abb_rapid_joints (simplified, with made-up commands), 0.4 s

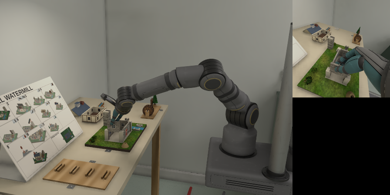R joints -57 43 -50 87 -16 52 134, 583 60 100, 52 -1 -85, -9 -100 -4, 2, tips 12 32 106, 20 46 106, 5 48 106. Torso joints 505. Base. Camera 155 1111 566, 25 -92 -30, -97 -26 1
MoveAbsJ [-57.1,42.5,-50.4,87.2,-15.9,52.3,133.7], v10, fine, tool0;
g_MoveTo 1.5;
Set_thumb [12.0,32.4,105.5];
Set_index [20.5,45.5,106.2];
Set_middle [5.2,47.5,105.7];
Set_torso [504.9];
Set_base [0.0,0.0,0.0];

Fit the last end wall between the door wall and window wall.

MoveAbsJ [-57.2,43.6,-50.2,88.2,-15.6,50.6,134.8], v20, fine, tool0;
g_MoveTo 0.0;
Set_thumb [13.4,38.8,103.8];
Set_index [19.8,42.8,105.5];
Set_middle [4.9,46.5,105.6];
Set_base [0.1,-0.1,0.0];
